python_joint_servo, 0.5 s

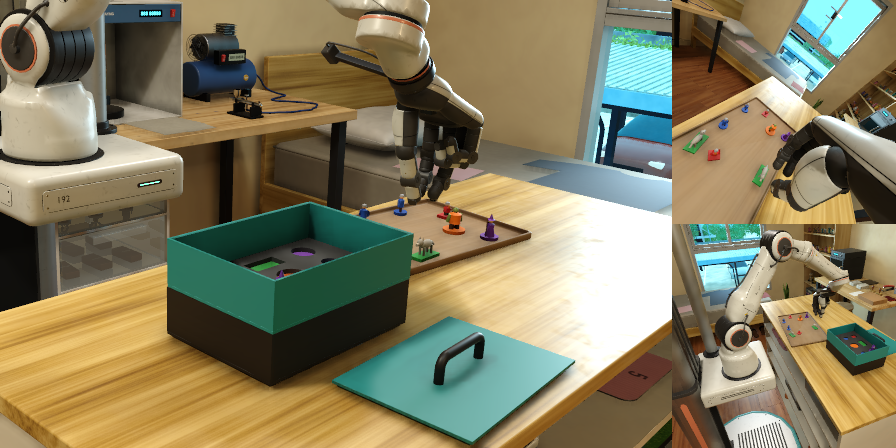R joints -17 33 90 -115 -67 96, 596 312 978, 0 3 -100, -5 100 3, 14, tips 21 49 177, 34 84 178, 9 84 178, -14 57 94, -31 55 84. Torso joints 559. Base. Camera 1320 -712 1314, -63 72 -31, 74 67 6
arm.servo_j([-0.294, 0.569, 1.575, -2.010, -1.162, 1.671])
arm.gripper.move(0.014)
arm.move_thumb(0.021, 0.049, 0.177)
arm.move_index(0.034, 0.084, 0.178)
arm.move_middle(0.009, 0.084, 0.178)
arm.move_ring(-0.014, 0.057, 0.094)
arm.move_little(-0.031, 0.055, 0.084)
torso.move(0.559)
base.move(0.000, 0.000, 0.000)

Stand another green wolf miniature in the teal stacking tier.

arm.servo_j([-0.355, 0.620, 1.611, -1.968, -1.022, 1.590])
arm.move_little(-0.030, 0.055, 0.084)
